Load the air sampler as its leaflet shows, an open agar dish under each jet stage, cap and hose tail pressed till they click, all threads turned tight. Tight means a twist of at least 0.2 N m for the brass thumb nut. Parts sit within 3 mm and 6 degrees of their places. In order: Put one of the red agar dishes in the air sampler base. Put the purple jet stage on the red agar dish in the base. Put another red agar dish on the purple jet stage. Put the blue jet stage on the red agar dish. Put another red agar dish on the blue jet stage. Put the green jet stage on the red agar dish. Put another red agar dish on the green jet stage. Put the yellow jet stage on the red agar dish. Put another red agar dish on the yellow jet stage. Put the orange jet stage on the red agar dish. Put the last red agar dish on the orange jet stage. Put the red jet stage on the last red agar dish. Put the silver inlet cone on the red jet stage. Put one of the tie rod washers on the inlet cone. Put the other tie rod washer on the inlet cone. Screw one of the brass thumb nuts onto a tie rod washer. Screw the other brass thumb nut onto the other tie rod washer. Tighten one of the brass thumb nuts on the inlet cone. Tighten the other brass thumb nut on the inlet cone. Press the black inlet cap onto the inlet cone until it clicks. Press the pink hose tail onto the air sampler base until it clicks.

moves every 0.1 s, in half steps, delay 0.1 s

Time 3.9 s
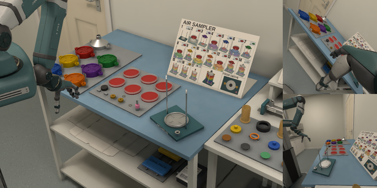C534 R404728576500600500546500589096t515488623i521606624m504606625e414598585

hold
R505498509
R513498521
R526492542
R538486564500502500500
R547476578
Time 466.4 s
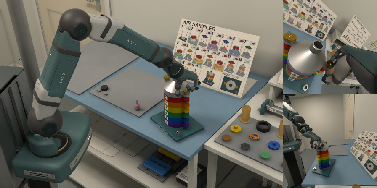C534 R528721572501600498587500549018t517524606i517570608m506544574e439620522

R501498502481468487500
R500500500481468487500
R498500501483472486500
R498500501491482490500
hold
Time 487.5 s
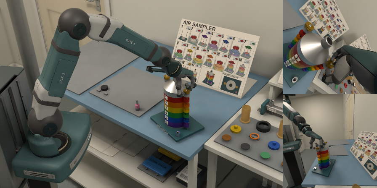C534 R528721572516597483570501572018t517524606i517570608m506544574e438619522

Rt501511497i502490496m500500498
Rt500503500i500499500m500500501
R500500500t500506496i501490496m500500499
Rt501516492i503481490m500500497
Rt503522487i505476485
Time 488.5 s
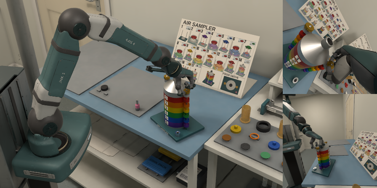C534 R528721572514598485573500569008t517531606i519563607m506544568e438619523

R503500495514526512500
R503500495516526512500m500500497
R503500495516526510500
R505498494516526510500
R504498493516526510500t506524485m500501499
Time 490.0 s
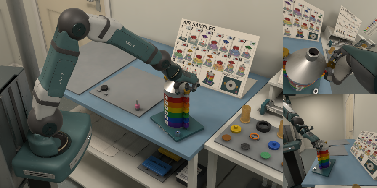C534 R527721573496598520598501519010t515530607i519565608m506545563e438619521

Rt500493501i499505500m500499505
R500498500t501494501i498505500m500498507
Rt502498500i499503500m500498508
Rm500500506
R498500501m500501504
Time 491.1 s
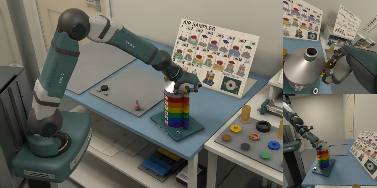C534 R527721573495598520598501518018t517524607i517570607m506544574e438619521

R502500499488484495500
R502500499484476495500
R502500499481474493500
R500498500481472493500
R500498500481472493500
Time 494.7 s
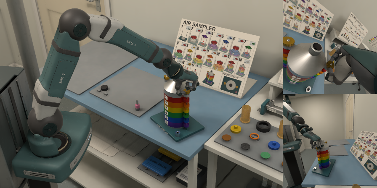C534 R527721573497600508594500535007t510531606i518563607m506545562e438619522

hold
R503500495505508503500
R503500495509514503500
R502500493511516503500t512526483i505475484
R502500493511518503500
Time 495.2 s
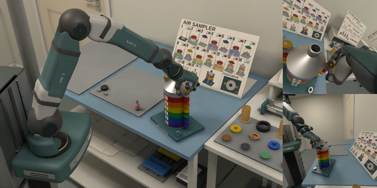C534 R527721573496599512596500530007t510532606i519563607m506545562e438619521

R502500493511518503500
R502500493511516503500
R503500495507512502500t513525483
hold
hold
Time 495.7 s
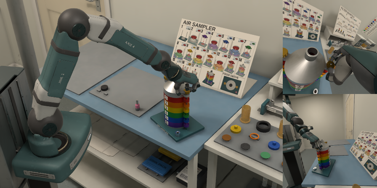C534 R527721573496598521598500518007t510532605i519563608m506545562e438619521

R503500495504508501500t514525484
R503500495511514501500
R503500495513516500500
R503500495513516500500
R503500495513516502500
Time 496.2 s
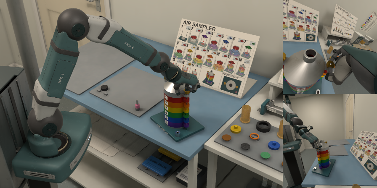C534 R527721573498596528599499510007t512532606i518564608m506545562e437619521

R503500495513516500500
R503500495508510500500
hold
hold
Rt510520490i503479488
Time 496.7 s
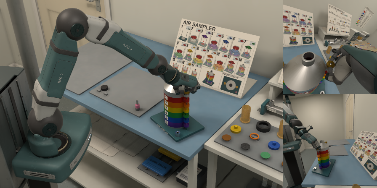C534 R527721573500594535600499502007t512532605i518564608m506545562e437618520

Rt504507497i501492497
R505500494501502502500t500499500i499500500
R505500494499500502500t499497500i499502500
R505500494490490501500t499495499i499504499
R505500494479480500500t503492501i499506498m500499505
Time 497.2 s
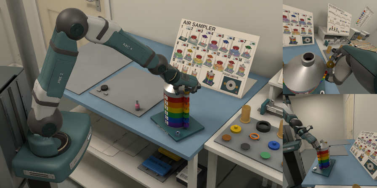C534 R528721573499595533600500504012t511529605i518567609m506545562e437618520

R503500497477472499500t506492502m500499506
R502500499476470497500t505497501i499502499m500501507
R500500500477470494500m500500506
R500498500477470494500t501502499i500499500m500500505
R501498502479468494500t501501500m500499504
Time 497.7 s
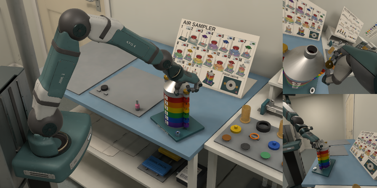C534 R528721572496599511595500530019t516523606i517571607m506544572e438619521

R501498502479468492500
R500500500480468489500
R500500500480470489500
R500500500482470489500
R501500502481470487500
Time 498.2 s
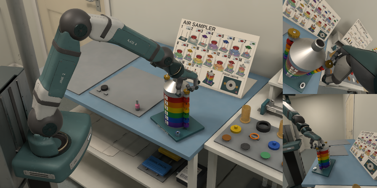C534 R528721571504600493583500556018t517524606i517570607m506543574e439620522

R499500502483468486500
R498500501483472486500
R500500500489482491500
hold
hold
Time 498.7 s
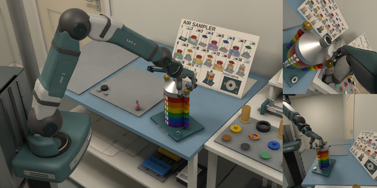C534 R529721571516597483571501571018t517524606i517570607m506543574e438619522

R498500501500500500500t501505500i500495501
Rt501508500i500496500
Rt501511496i502490496m500500498
Rt500507500i500495500m500500501
Rt500500499i501495499m500501500
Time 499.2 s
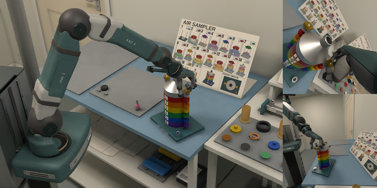C534 R529721571516597483570501571010t517530606i518566607m506543573e438619522

R500498500t501511494i502486493m500500498
Rt503522487i505477485
Rt503524486i505476484m500500497
Rt504526485i506475484m500500497
Rm500500497
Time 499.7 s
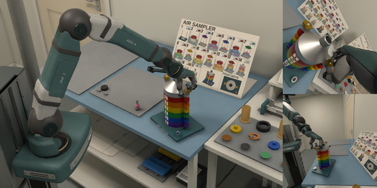C534 R529721571516597483571501571007t518531605i518563606m506544570e438619522

R496498501500502500500m500500497
R499498502506510505500m500500497
R497498503511518509500
R499498502512522511500m500500497
R499498502514524510500
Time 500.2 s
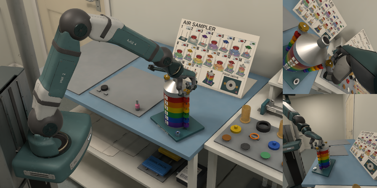C534 R529721571509599488578500563007t516531606i518563607m506544566e439620522

R498498501514524510500
R500498500514524510500t506526483m500501498
R500498500516526510500
R499498498517526507500
R501498498517526507500
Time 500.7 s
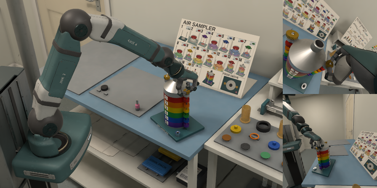C534 R528721572499600501590500544007t512532606i518563607m506545563e439620522

R501498498514524506500
R501498498516524505500
R501500498516524505500
R501500498509516503500
hold
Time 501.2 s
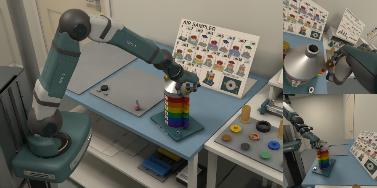C534 R528721572496599514596501527006t509533605i518563607m506545563e438619521

Rt513524485i505476485
R501498498500502500500
hold
R502500499502502499500
R501500498507510502500
R501500498513520502500t514524484
R501500498518524503500
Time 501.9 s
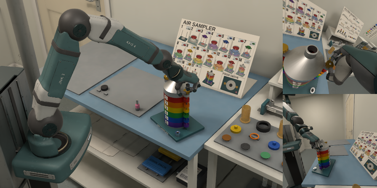C534 R528721572495598518598501522006t510533605i519563607m506545563e438619521

R501500498518522503500
R501500498511516501500
R502500501504506501500t507519489i504479486
R501502504t504513494i503485493
Rt503510497i502488496m500501499
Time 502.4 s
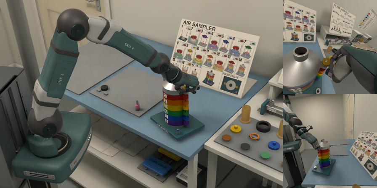C534 R528721572497596529600501508000t516542600i520553602m506545563e437619520

R501502504t503506499i501491498
Rt503504499i501493498
Rt503500501i500496500
Rt503499501i499498500
Rt503497502i500499501
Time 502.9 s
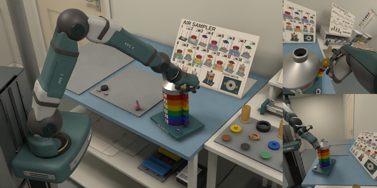C534 R528720572497596529600501508000t515542602i519553605m506546562e437619520

Rt503496503i500500501m500499501
R500506500t503496503i500501501m500499502
R501508498t503496503m500499503
R503510497498500501500t504496503i500500501m500499504
R503510497i500500501m500499504
R503508495m500500504
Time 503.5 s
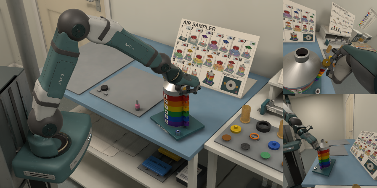C534 R529721571497596529600501508000t514538604i519556607m506544566e438619520

R503508495499500498500t504497502m500500504
R505508494
R505508494498502501500m500500502
R506506492m500500502
R506504492500502500500i500499500
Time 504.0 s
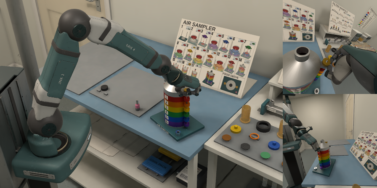C534 R529723570497596528600501507000t517535605i519556608m506544571e439619520

R507502489
R507500488500502500500i499503500
R507496488500502500500t500500501m500500502
R505494490500502500500
Rm500500502
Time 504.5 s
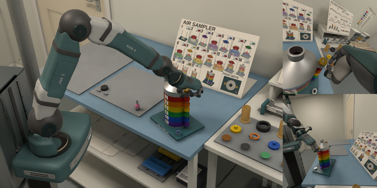C534 R531722568498596528600501505001t518535606i518559608m506544573e439619520

R500498500
hold
R500500500
R502492499498496499500
R500482500493490498500
R498468501487482498500
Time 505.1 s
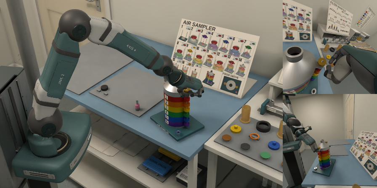C534 R531721567498596527600500507001t518535607i518559608m507544574e438619519

R501456502482478495500
R501450504482474495500
R499450504480472496500
R499452504480472496500
R499454504482474495500
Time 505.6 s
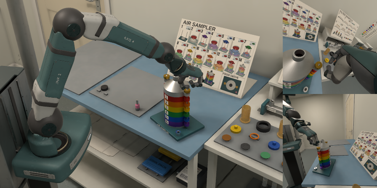C534 R531710567498599510596499528001t518535607i518559608m507544574e434617518

R499462502486478496500
R498474501489484497500
R501486502
hold
R500498500500500500500
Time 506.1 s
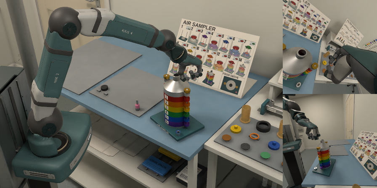C534 R531702568500600500591500542001t518535607i518559608m507544574e432616518

hold
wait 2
R502500499
hold
R502502499
hold
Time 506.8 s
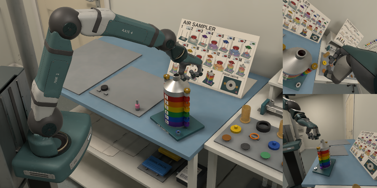C534 R531702568500600500591500542001t518535607i518559608m507544574e432616518

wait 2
Rt500499500i500501501
Rt500494506i499508509m499501506
Rt500482515i499523517m498509529
Rt501467517i501537515m498536547
Rt499462510i504537506m498558542
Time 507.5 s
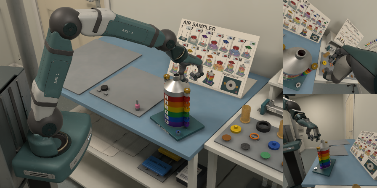C534 R531702568500600500591500542034t518518621i517582625m505552604e433616518

Ri505521501m502553522
Rt497484499i505507500m503527504
Ri503503499m502512499
Rt499497499
Ri501503499
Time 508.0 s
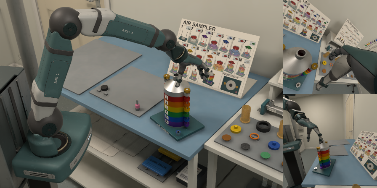C534 R531702568500600500591500542096t515489623i523605624m506605625e433616518

R496498501t500510501i501491501m500492500
R487490512500496500500t500517501i500484501m500487500
R471486528500492500500t500516501m500488500
R448488549500486500500t500513500i500489500m500488500
R430496565500480500500t500512500i500488500m500488500
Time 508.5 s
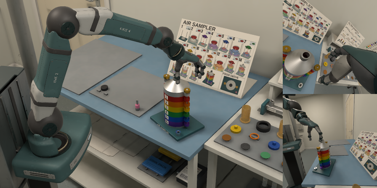C534 R525700573500600500588500547070t516506624i524589625m506592625e429615518

R420500575500478500500t500507500i500489500m500488500
R417500578500478500500t500506500i500495500m500495500
R418498580500478500500i500497500m500495500
R416500582501476502500m500499500
R414500583501476502500t500510499i500493499m500494499
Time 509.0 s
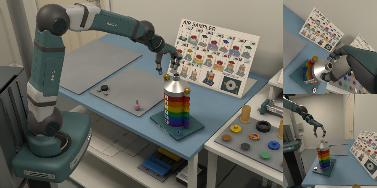C534 R505700592500600500577500564050t515515624i524579625m506580625e422614519

R414502583500476500500t500505500i500497500m500497500
R416504580500476500500t500499500i500501500m500499500
R416512580501476502500
R418522580501478502500
R419534577502478499500
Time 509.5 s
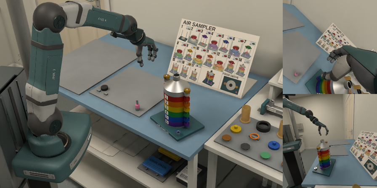C534 R484703612500600499561501579047t515516624i524578625m506578625e420614524

R420542573502478499500
R423550570501480502500
R425554571501480502500
R425556571500480500500
R425554569502482499500
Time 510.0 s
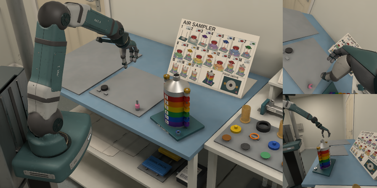C534 R465716631500600499545501589047t515516624i524578625m506578625e421618536

R424554567502482501500
R424554567501482502500
R427554568500482500500
R427556568502484499500
R426556566502484499500
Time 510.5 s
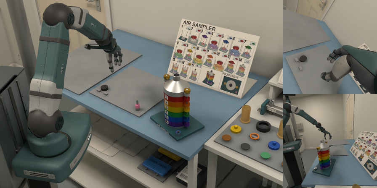C534 R447730648500600499530501595047t515516624i524578625m506578625e420626551

R431562563502486499500
R440570556502488499500
R454584541500492500500
R470588524500494500500
R485572511
